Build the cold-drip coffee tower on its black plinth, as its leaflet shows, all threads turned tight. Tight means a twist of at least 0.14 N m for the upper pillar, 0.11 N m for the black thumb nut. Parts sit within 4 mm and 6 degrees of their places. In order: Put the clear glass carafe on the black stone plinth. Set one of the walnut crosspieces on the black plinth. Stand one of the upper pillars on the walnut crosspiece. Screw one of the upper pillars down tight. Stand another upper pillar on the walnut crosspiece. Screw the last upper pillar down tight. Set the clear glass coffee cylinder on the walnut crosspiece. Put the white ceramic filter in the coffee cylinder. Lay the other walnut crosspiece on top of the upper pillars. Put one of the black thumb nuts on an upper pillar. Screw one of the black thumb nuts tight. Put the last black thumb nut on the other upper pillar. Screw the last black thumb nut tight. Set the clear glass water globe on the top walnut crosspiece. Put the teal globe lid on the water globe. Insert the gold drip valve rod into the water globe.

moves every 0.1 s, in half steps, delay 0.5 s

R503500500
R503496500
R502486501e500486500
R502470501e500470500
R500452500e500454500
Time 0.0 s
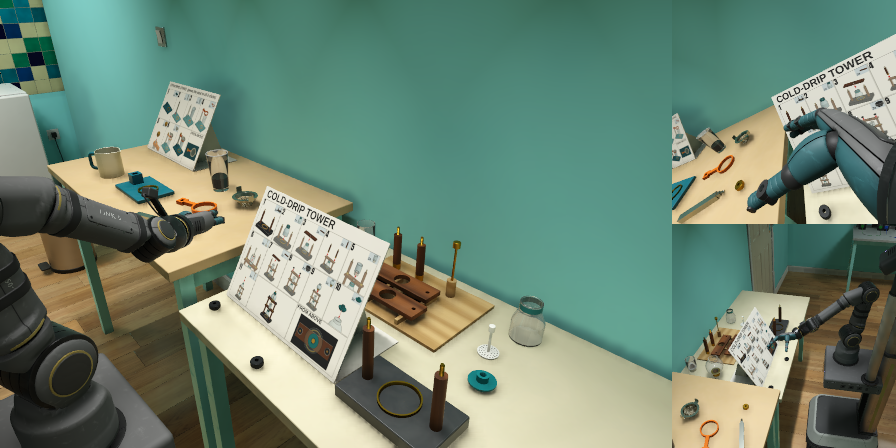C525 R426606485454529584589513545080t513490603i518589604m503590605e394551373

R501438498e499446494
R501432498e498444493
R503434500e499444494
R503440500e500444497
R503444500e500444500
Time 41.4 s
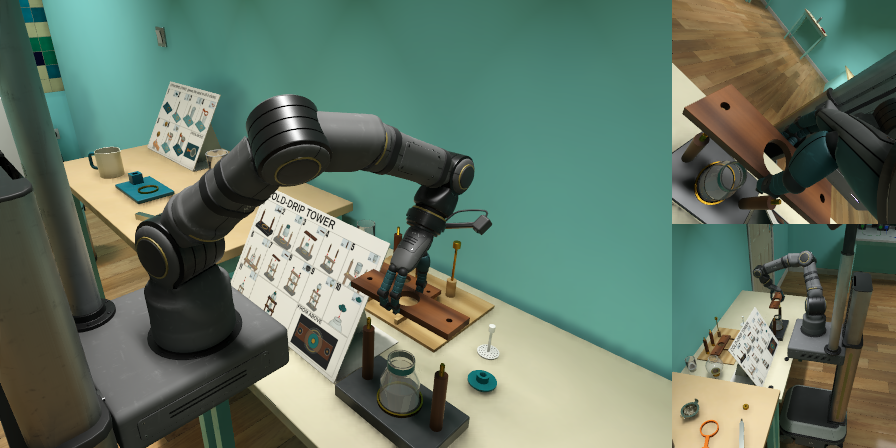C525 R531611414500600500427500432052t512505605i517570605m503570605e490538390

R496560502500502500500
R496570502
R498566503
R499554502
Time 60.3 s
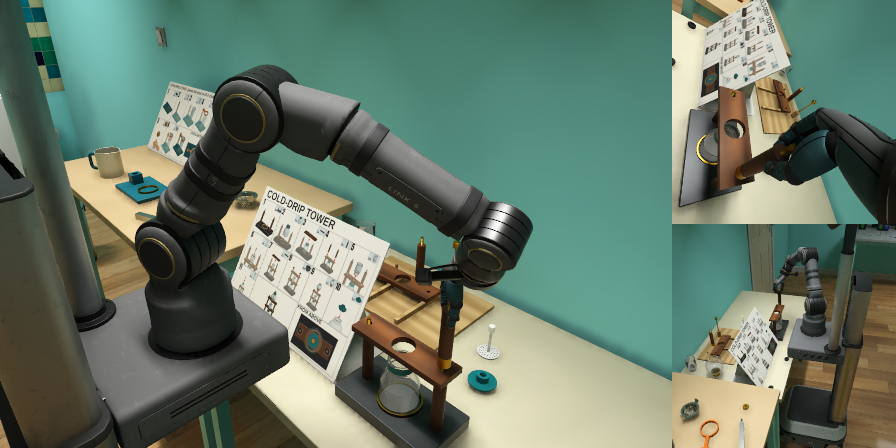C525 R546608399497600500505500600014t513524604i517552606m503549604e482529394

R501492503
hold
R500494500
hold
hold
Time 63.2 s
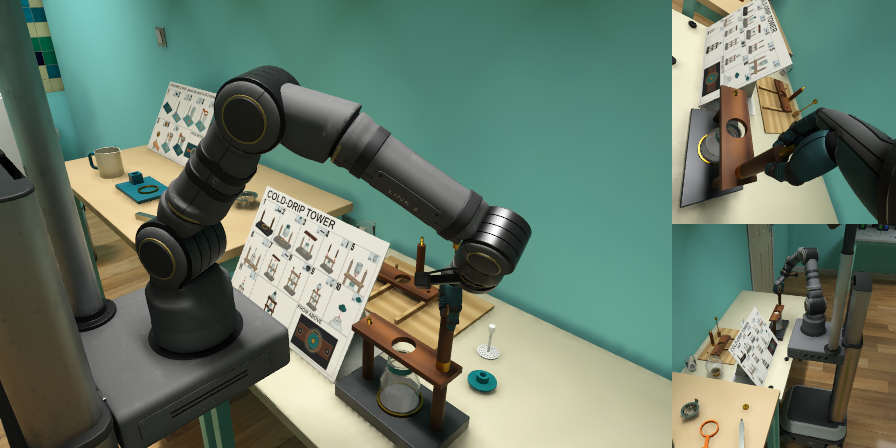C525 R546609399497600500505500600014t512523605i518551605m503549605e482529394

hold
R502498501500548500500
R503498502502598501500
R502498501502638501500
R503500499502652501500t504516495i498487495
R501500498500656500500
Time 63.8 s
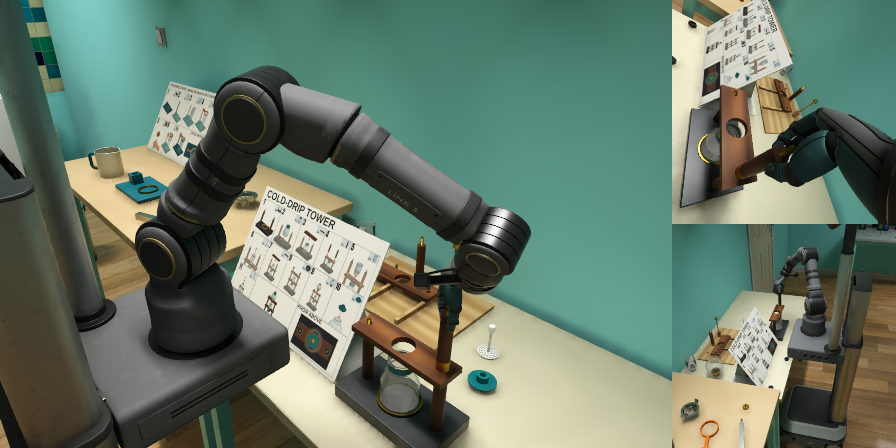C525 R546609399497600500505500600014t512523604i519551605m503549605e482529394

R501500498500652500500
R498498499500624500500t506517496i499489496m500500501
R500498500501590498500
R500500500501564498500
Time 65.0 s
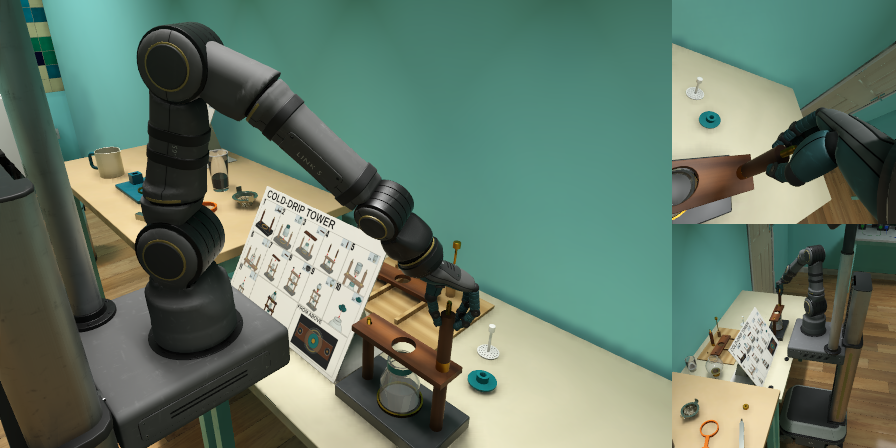C525 R546609399500600504600500492014t510523604i518551605m504550606e457517407

R502500501498552499500
R502500504498560499500t507516496
R501500503500588500500
R501500503499620502500
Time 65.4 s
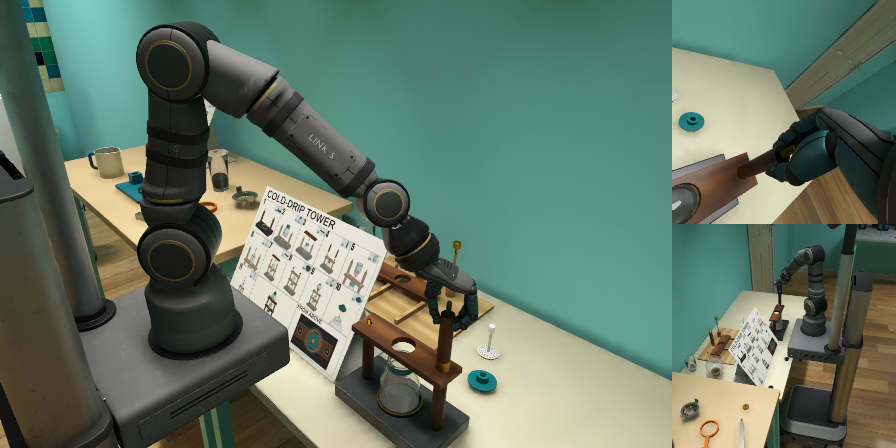C525 R546610399500600504595501470015t511523604i518551606m504550606e456517409

R501500503499642502500
R501500506499654502500
R501500506499656502500
R501500506499658502500
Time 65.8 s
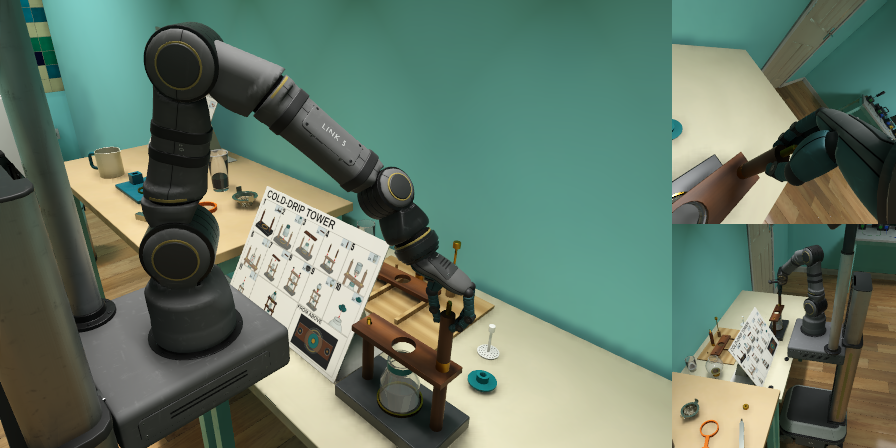C525 R545610399502600504582501443015t511523605i518551606m504550606e458517410

R501500506499656502500e607566513
R503500507499656502500
R503500507501656503500t507516495
R503500507501646503500
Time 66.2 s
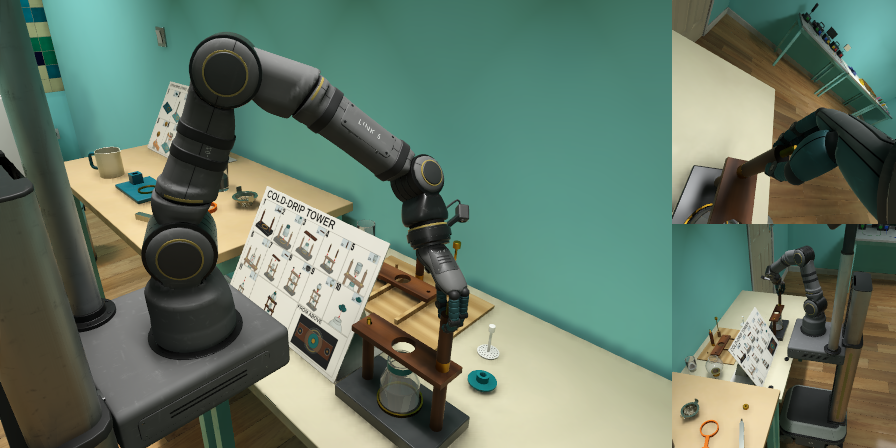C525 R545609398503600502514502401015t512523605i518551606m504550606e469520414

R504500505501604503500
R503500502
Rt503514495m500497498
R502500501500506500500
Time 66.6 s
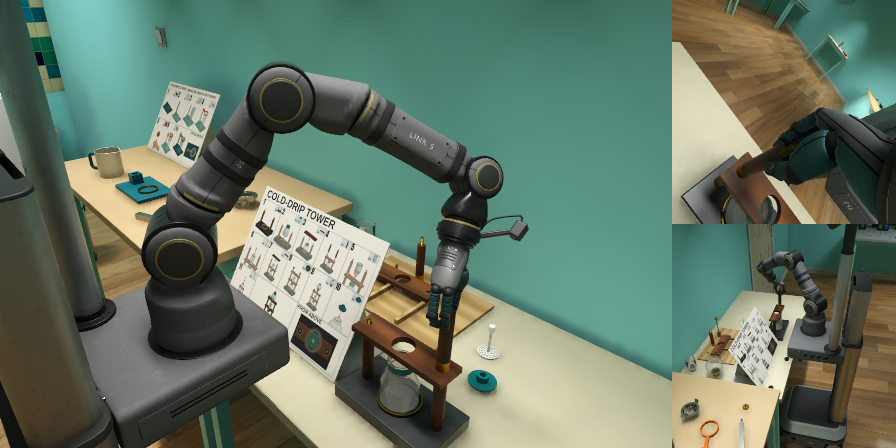C525 R545610399503600499433501426015t512524605i518552606m504550606e486530417

hold
hold
Rt501513497i499485495m500498500
R503500499t501506499i500493498m500499500
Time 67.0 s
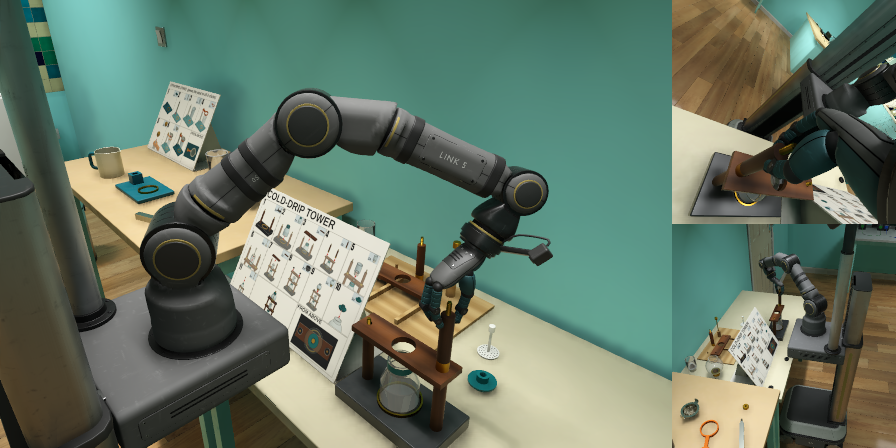C525 R545610400501600498404500472014t515524605i518553606m504550606e495538415

R503500499500498500500t501500500i501500500m500500499
R503500499500496500500t500499500i500501500m500501500
R503500499500486500500t500498500i499501500m500502500
R501500498500450500500t500498500i499501500m500502500
R499500497502406501500t500497500i500502500m500503500
R501500498502372501500t499494500i500507499m500510500e442446512
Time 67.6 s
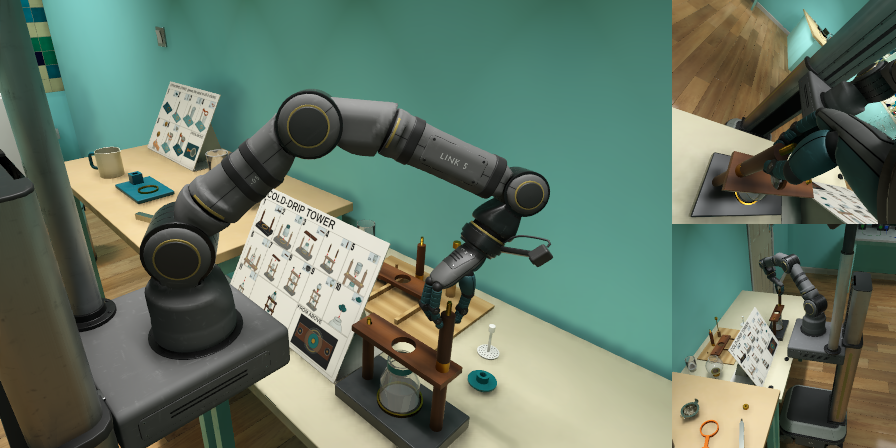C525 R545610400501600498404500474015t515524605i518553606m504550605e495539415

R502498497501356503500t499496500i500506499m500511500
R504498498501352503500t498498500i500503499m500507500
R503498499501350503500m500501500
R502498501501350503500
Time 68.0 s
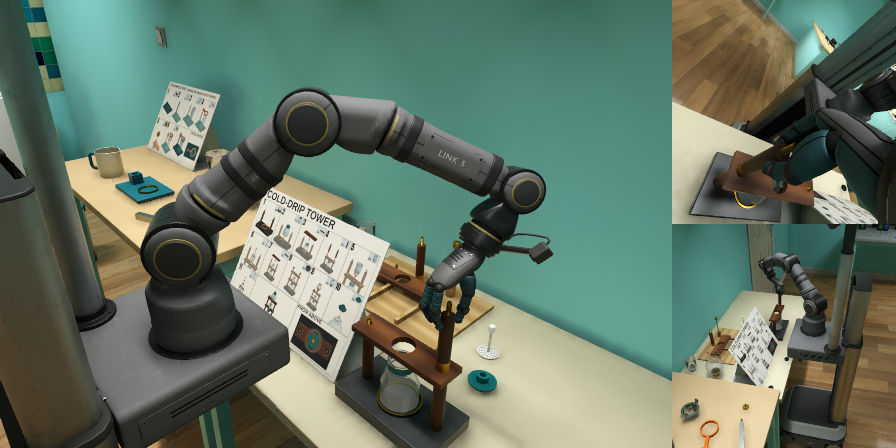C525 R545610399501600498408501460020t515522605i517556606m504553605e494538416

R502500501499352502500
R502500501500352500500
R501500503500356500500
R499500502500372500500
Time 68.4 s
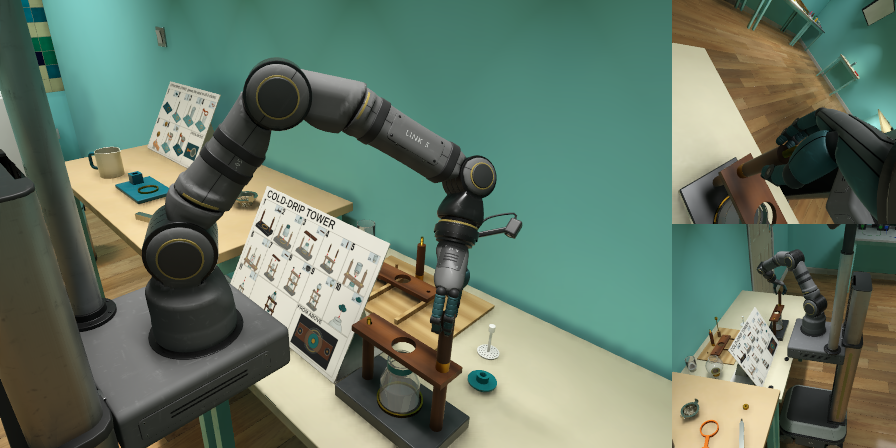C525 R546610399501600500464501407031t514518605i518561605m504562605e484529417

R499500502501390498500
R501500503501406498500
R501498503501418498500
R502498501499432497500
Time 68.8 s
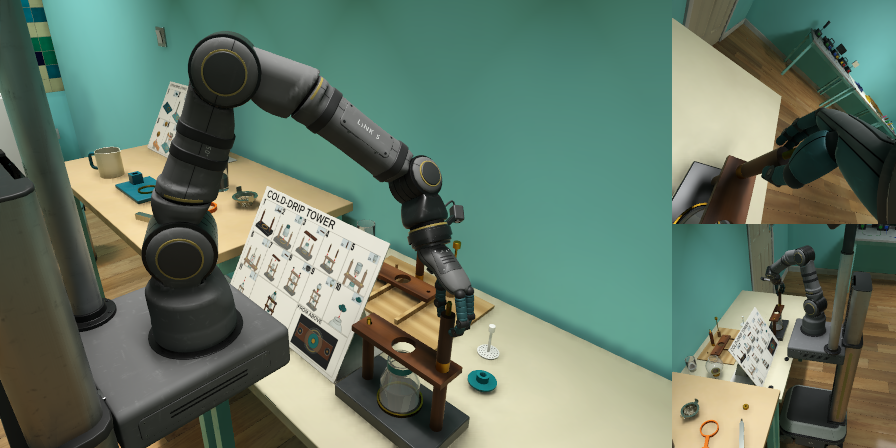C525 R546610399500600500546501411030t513518605i518561605m504561605e469520414

R503498499498444499500
R504498498498450499500
R503498499498452499500
R504500501500452500500
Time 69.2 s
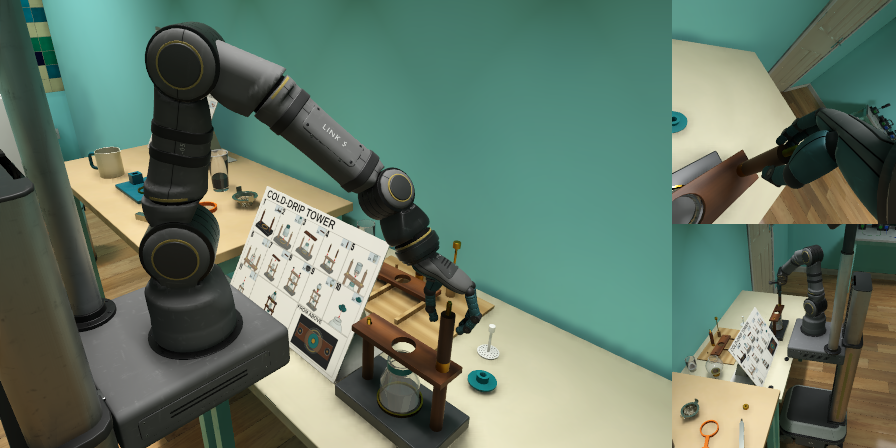C525 R545610399499600501590501455030t513518605i518561605m504561605e458517410

R503500502500448500500
R503500502500432500500
R503498502501414498500
R505496503502396497500
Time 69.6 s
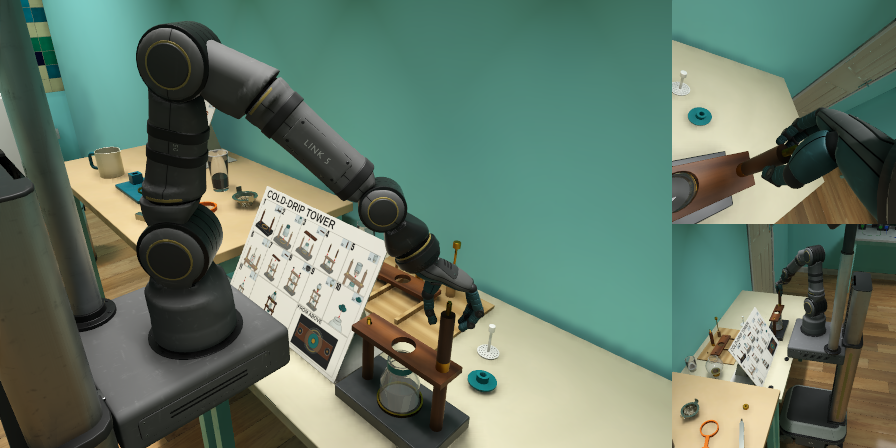C525 R545610399499600500599501486030t513518605i518561605m504561605e456517408

R505496503502378497500
R503498502501362498500
R500500500501354498500
R500502500500350500500e592554448
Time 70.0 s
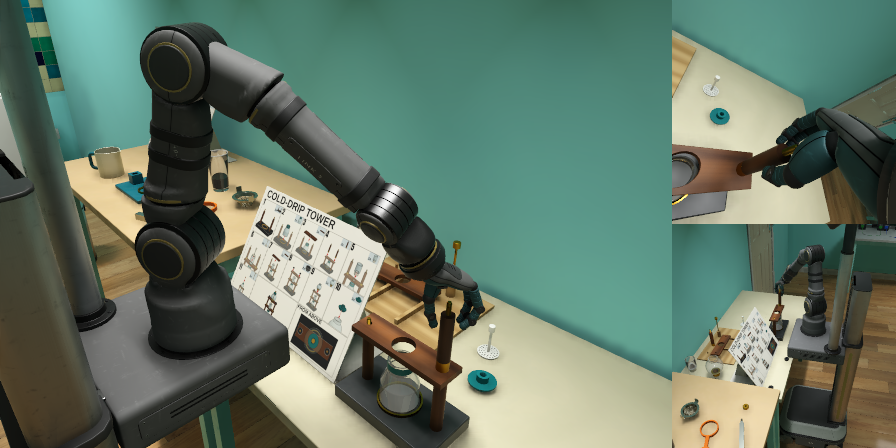C525 R545610399499600500598501518030t513518605i518561605m504561605e458517407

R497502501502352501500
R497500501500352500500
R497500501502352501500
R500498500500352500500
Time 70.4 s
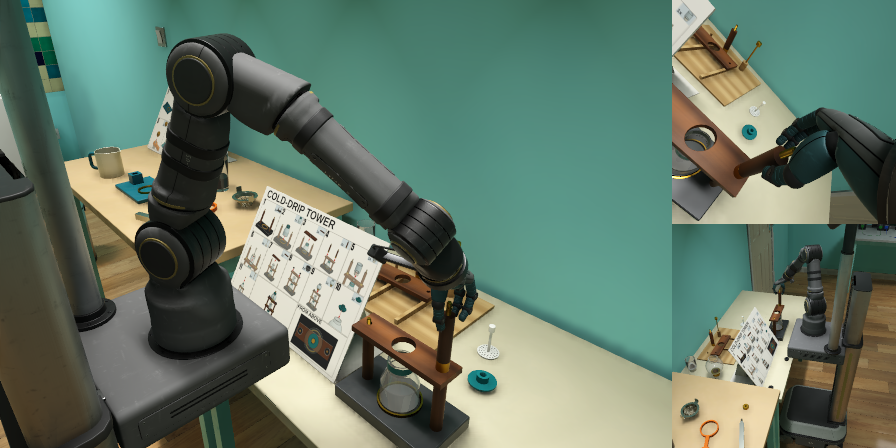C525 R546609399500600500565500576030t513518605i518561605m504561605e467520401

R500500500499352502500
R500498500499370502500
R500498500499412502500
hold
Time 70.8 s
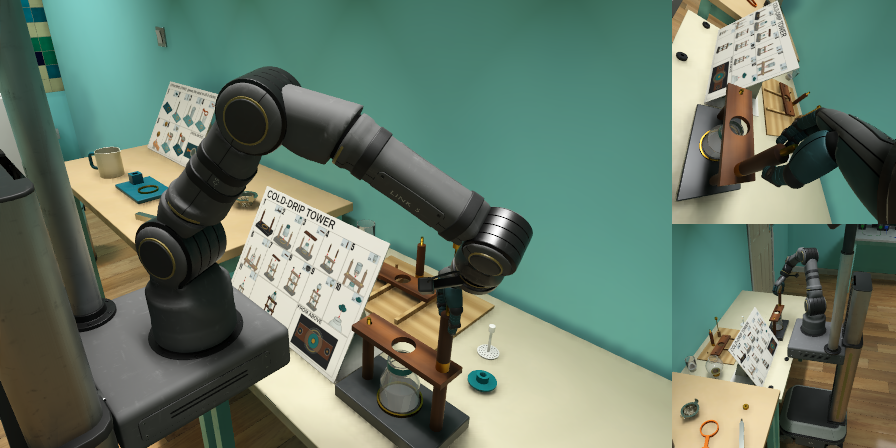C525 R546610399501600500486500599030t513518605i518561605m504561605e482529394

hold
R501500503
R501500503
hold
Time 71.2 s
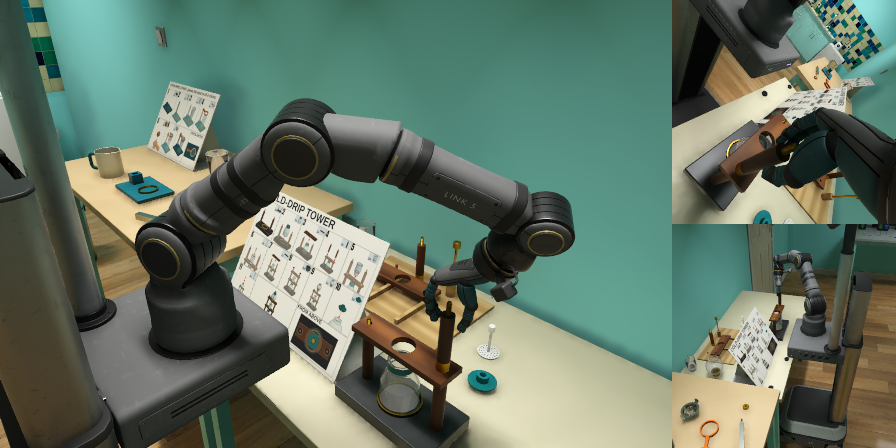C525 R546610399500600500419500559030t513518605i518561605m504561605e494539394

hold
R497500501500502500500t500505500i500496500m500495500
R496500502500504500500t500506500i500495500
Rt500506500i500495500m500494500
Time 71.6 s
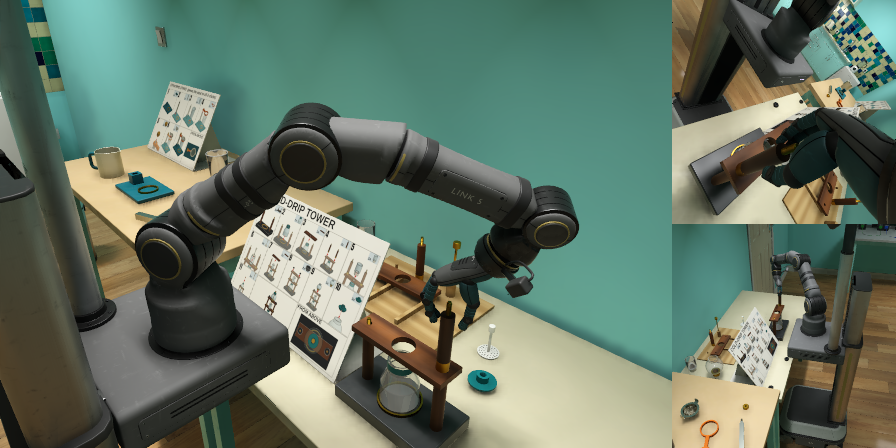C525 R546610399500600500413500549030t513518605i518561605m504561605e496541396

R499498502500506500500t500504500i500495500m500496500
Rt500504498i500498499m500499499
R500500500500506500500t501514495i500493497m500497498
R499500502500506500500t501518494i500491497m500496498
R497498501500512500500t502524491i499487495m500494497
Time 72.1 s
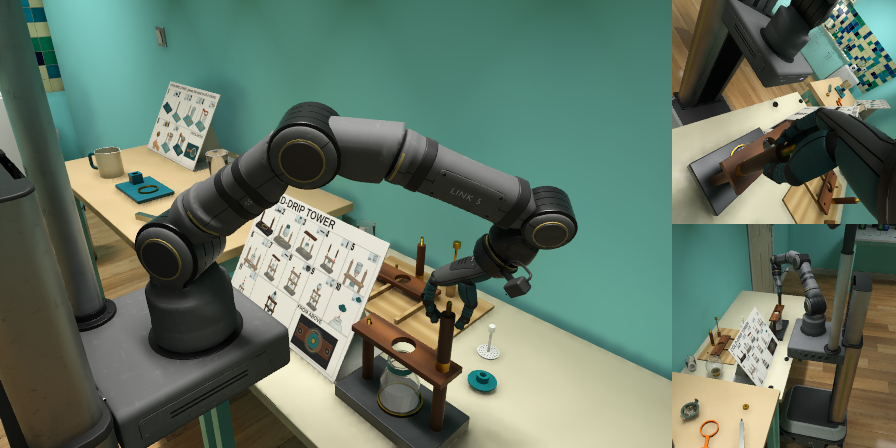C525 R545610399500600500414500550022t513522605i518557605m504557605e495541396

R497498501500550500500t504530487i499482493m500493497
R499498502500594500500t504529487
R499498502500628500500m500493498
R498498503502644501500t505526488i499484494m500494498
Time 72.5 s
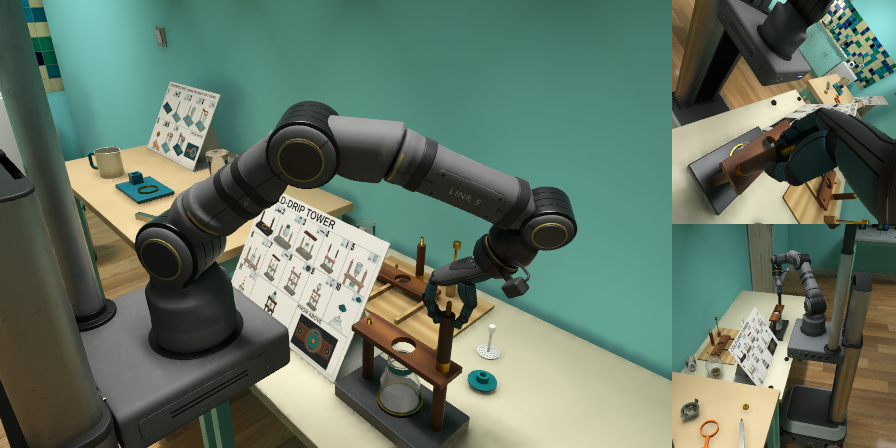C525 R545610399500600500415500553016t513525604i518554604m504553604e495540396

R499498504502648501500t505523490i499486495m500495498
R499498504502650501500t504520493i499489497m501497499
R501498503500650500500t504517494i500491497m501498499
R501498503500652500500t504516495i500492498m500499500
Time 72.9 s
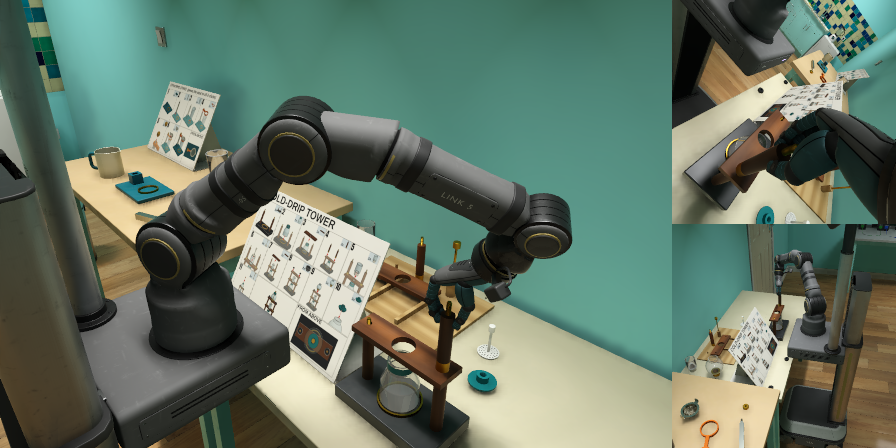C525 R545610399500600500435500576014t512526604i518553604m503551603e493538394

R501498503500652500500t504514496i500494498m500499500
R499498502501648498500t503512497m500499500
R499498502501632498500i499495499
R499498502500614500500t504512497
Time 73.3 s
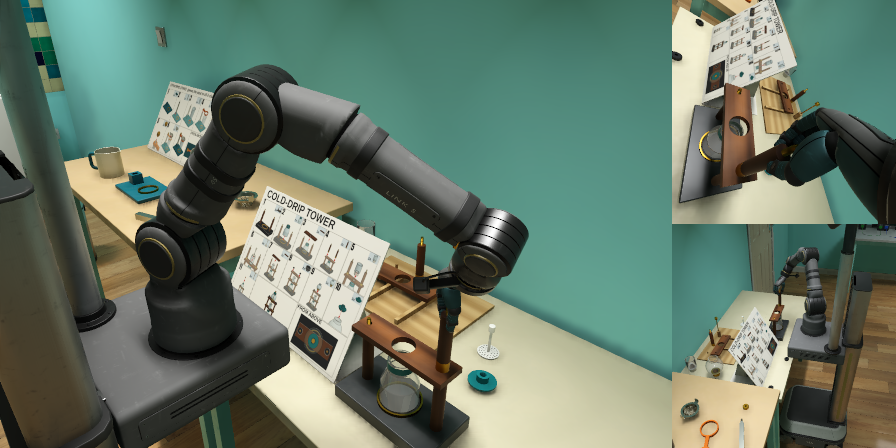C525 R545610399500600500501500600014t512525604i517553604m503551604e481529394

R499500502500600500500
R499500502500584500500t504511497
R501500503501568498500t503509497i500493498
R501498503501554498500
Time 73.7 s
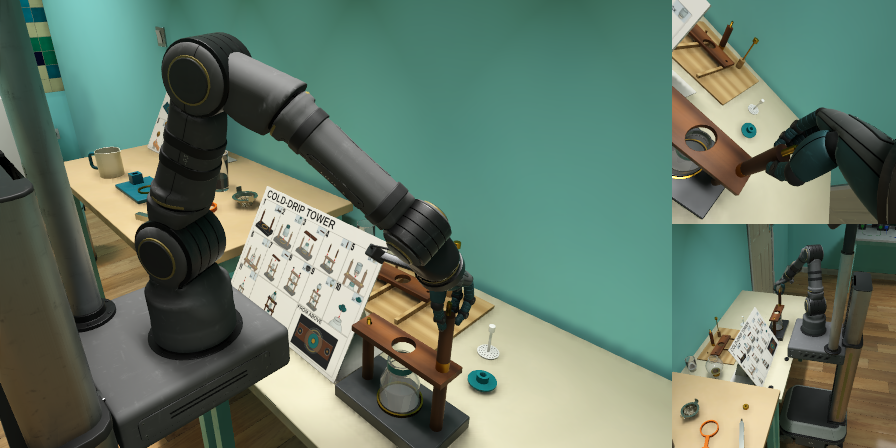C525 R545610399500600500581500558015t512524604i518553604m503552604e466520401

R501500503500548500500
R501500503500544500500t503511497i500491497m500497498
R502500501498544499500t503514496i499489497m500496498
R502498501498550499500t504515495i499489496m500495498
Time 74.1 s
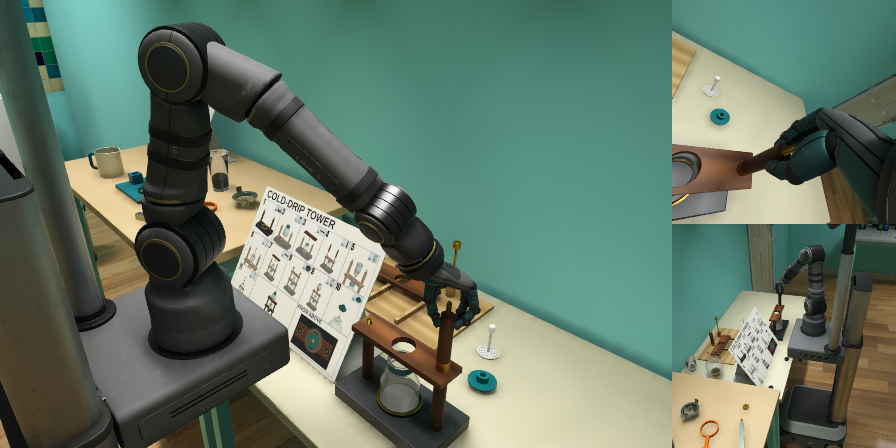C525 R545610399499600500600501507015t512526604i517555605m503553605e458517406

R502498501498566499500t504516495i499488496
R502498501498584499500
R503498499498600499500t503515495
R503498499498618499500t502514495
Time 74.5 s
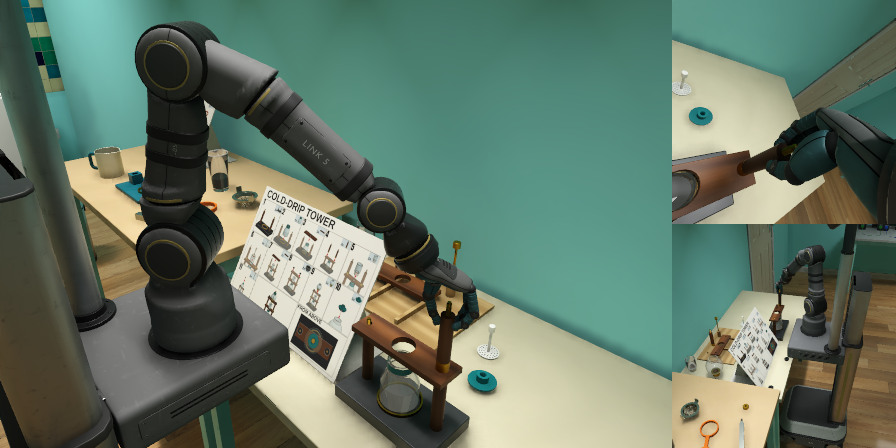C525 R545610399499600501598501480015t513526604i518555605m503553604e456517408

R503498499498634499500i500489496
R502498501498644499500t502513496
R502498501497648501500i499490497m501497499
R500498500499648502500
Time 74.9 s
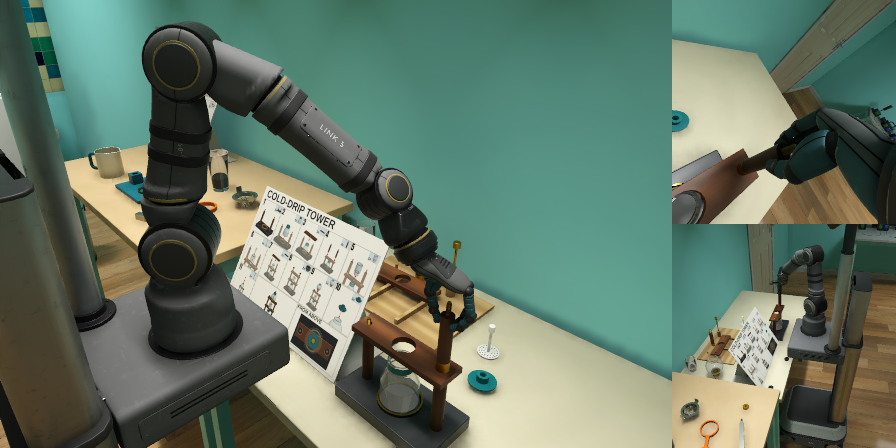C525 R545610399499600501584501446014t514527604i518555605m503552604e457517409

R499498502499648502500i499491498e600560512
R499498502499648502500
R500498500499648502500t502513496i500492497
R500498500502648501500t501512497m500498499
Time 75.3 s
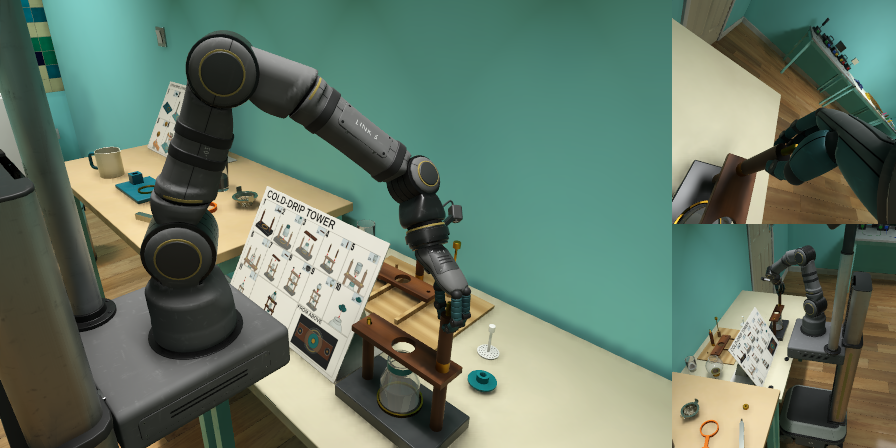C525 R545610399500600501535501406014t513525604i518554605m503551604e468520413

R500498500502634501500t501511497i499493498
R500498500500592500500
R500498500500548500500
Rt502511497
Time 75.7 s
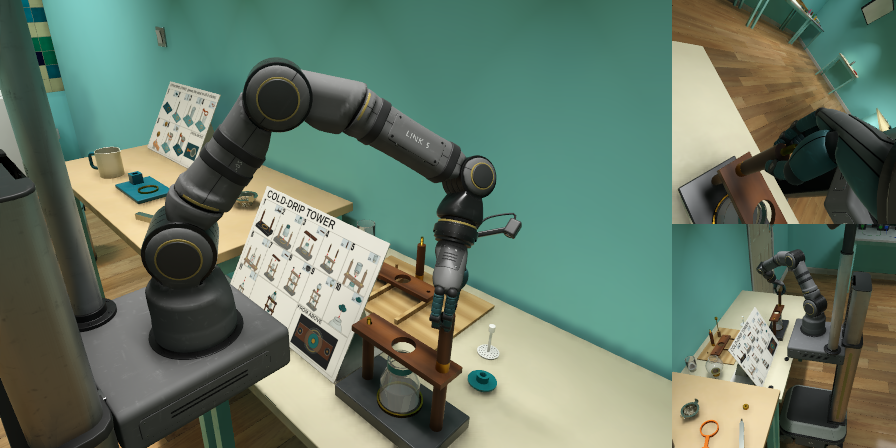C525 R545610399500600500445500417015t514525604i518554605m504552604e484529416

Ri500494498
Rt502510497
Rt501509498m500499499
Rt500504499i499498499
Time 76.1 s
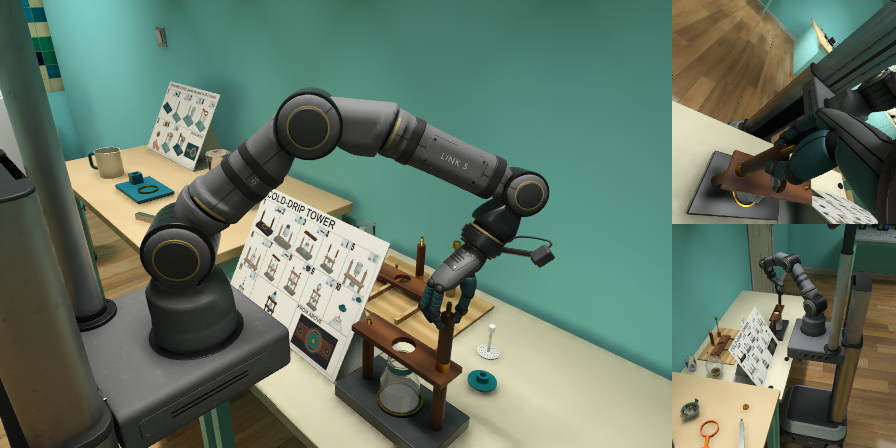C525 R545610399500600500405500470015t513525604i518554605m504552604e495538414

R499498502500498500500t500499500i499500500m500501500
R499498502500496500500t500499500i500501500
R499498502500494500500t500499500i500502500m500502500
R500500500500462500500t500498500i500503500m500503500
R500500500500418500500t500496500i500504500m500504500e471470512
R498500499500380500500t500495500i500504500m500506501
R500498500500360500500t500497500
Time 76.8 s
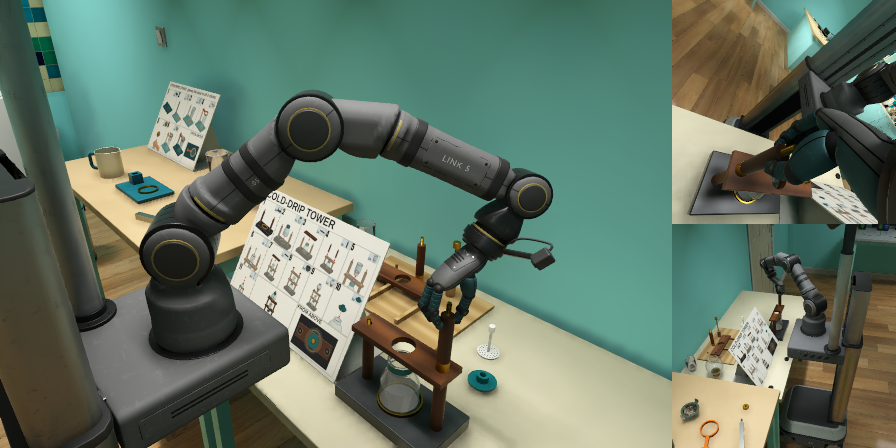C525 R545610399501600500404501474017t513524604i517555605m504552604e495539413

R500498500499352502500m500504501
R500498500499350502500
R500498500500350500500
R500498500500352500500
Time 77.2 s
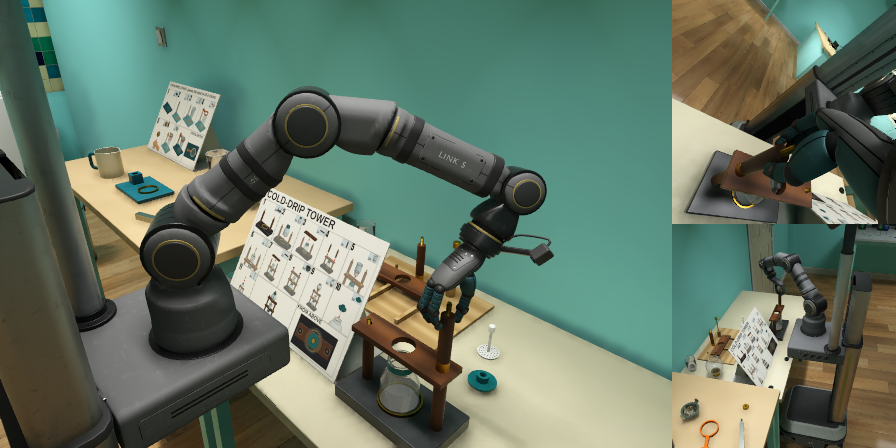C525 R545610399501600500410501457022t513521605i517558605m504555604e494537414

R501498503500352500500
R501500503500352500500
R501500503500366500500
R499500502501386498500
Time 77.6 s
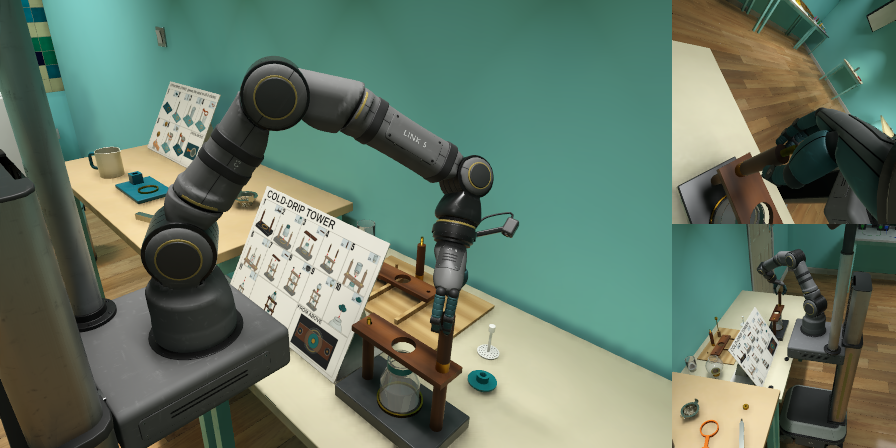C525 R545610399500600501469501405029t513518605i517560605m504560605e481527416

R501500503501402498500
R501500503501414498500
R502498501501428498500
R503498499501442498500
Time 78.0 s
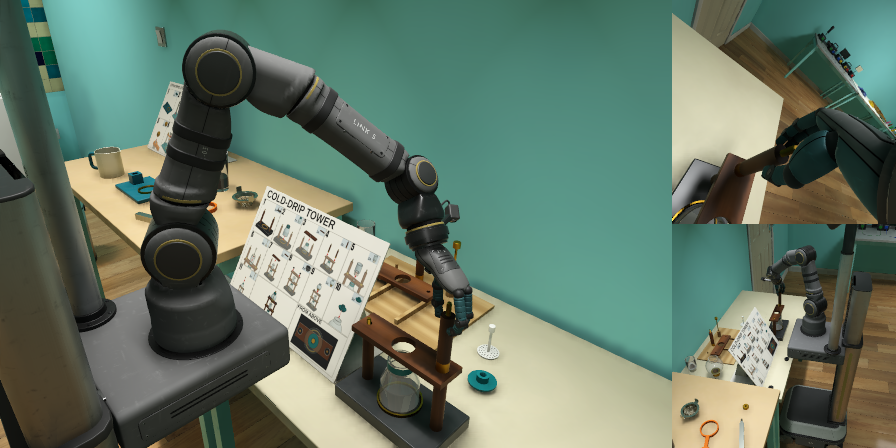C525 R545610399499600500550501413029t513518605i517560605m504560605e465519412

R504498498498450499500
R503498499498452499500
R503498499498452499500
R503498502500452500500
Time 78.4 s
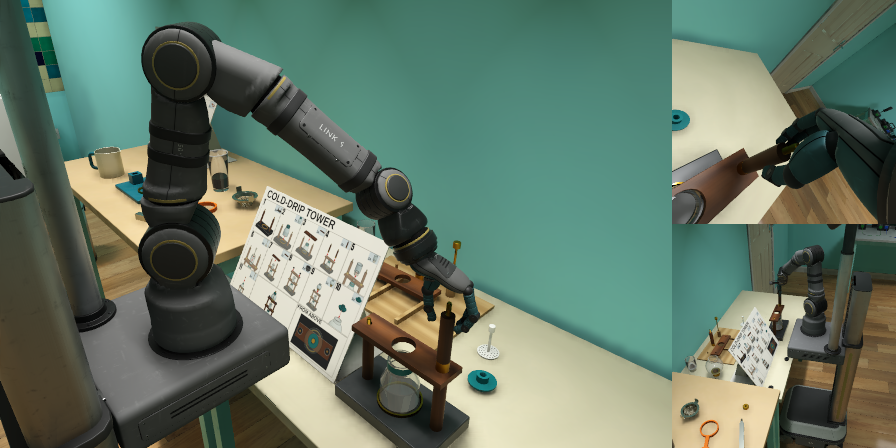C525 R545610399499600501591501458029t513518605i517560605m504560605e457517409

R503498502500438500500
R505498503501418498500
R505498503501400498500
R505498503502382497500
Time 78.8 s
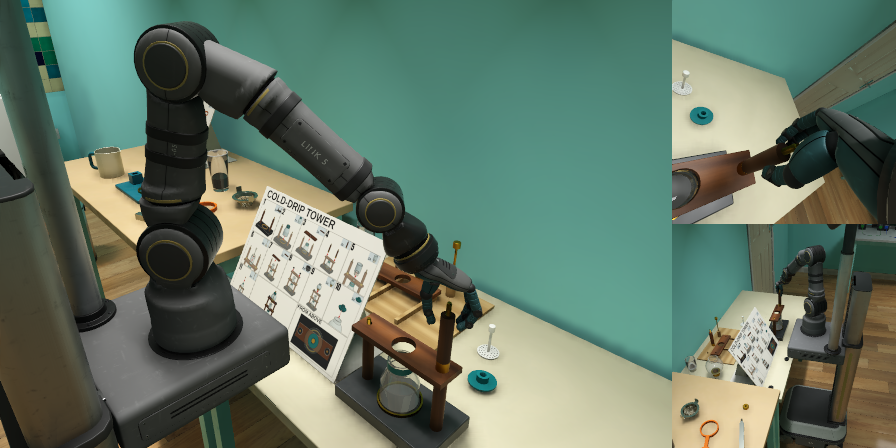C525 R545610399499600500599501487029t513518605i517560605m504560605e456517408

R503498502502366497500e577528453
R502498501501356498500
R500500500503352499500
R497500501502350501500
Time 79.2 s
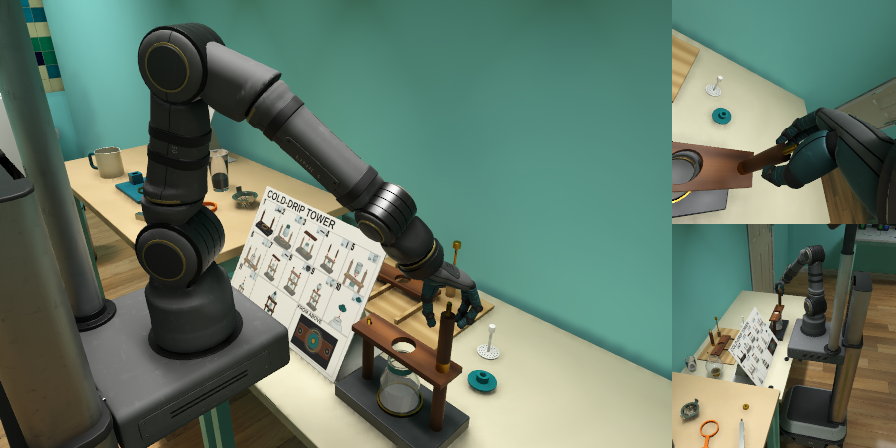C525 R545610399498600500599502513029t513518605i517560605m504560605e458517406

R497500501502350501500
R498500499500352500500
R500500500500352500500
R499500502500352500500
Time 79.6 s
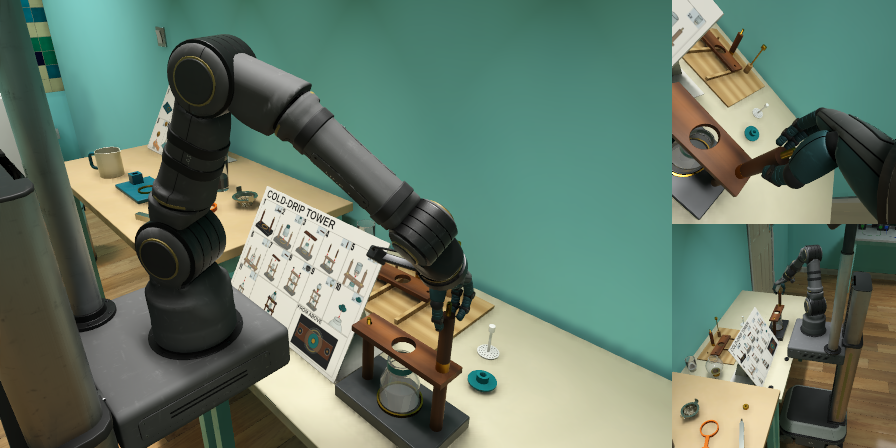C525 R545609399500600500562500579029t513518605i517560605m504560605e469521400

R499498502499360502500
R499498502501400503500
R502498501501444503500
hold
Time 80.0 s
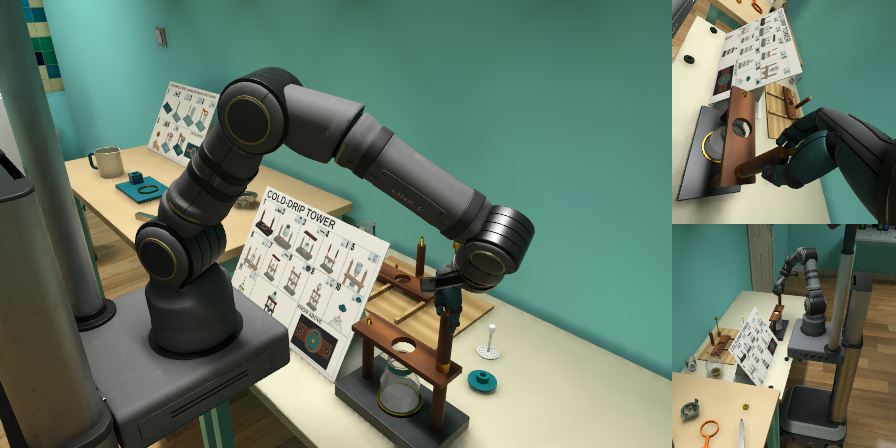C525 R545609399500600500492500600029t513518605i517560605m504560605e484531394

hold
hold
hold
R499500502499502497500t500506500i500496500m500496500
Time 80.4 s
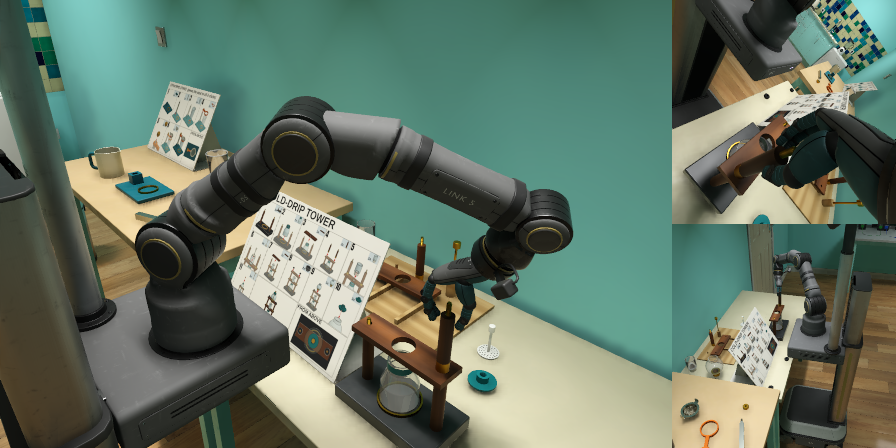C525 R545609399500600500418500557029t513518605i517560605m504560605e494539396

R499500502499504497500
R500500500499506497500i500496500m500495500
R500498500498506499500t499500500i500496500m500495500
R500498500500506500500t500505499i500498500m500499500
R499498502500506500500t501517495i500492498m500497499
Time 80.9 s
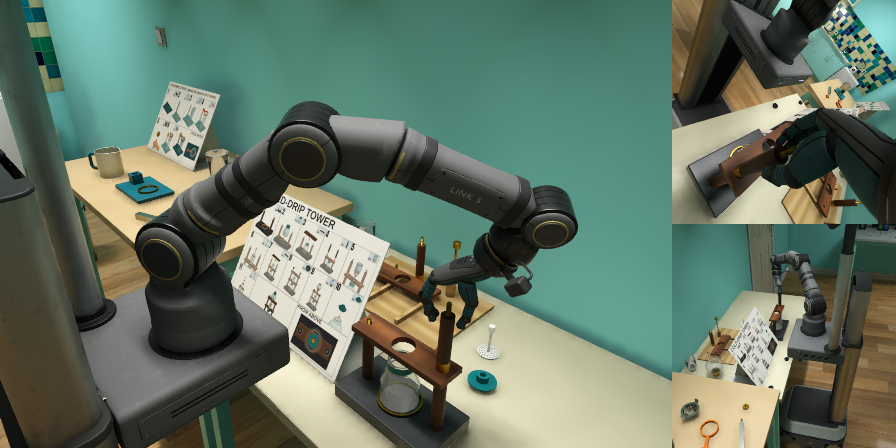C525 R545609399499600500413499549029t513518605i517560605m504560605e495541397

Rt503528489i500485494m500494497
R499500502500512500500t503527489
R498500503500550500500t503526489i499484494m500494498
R498498503500594500500t503525490i498486495m500496499
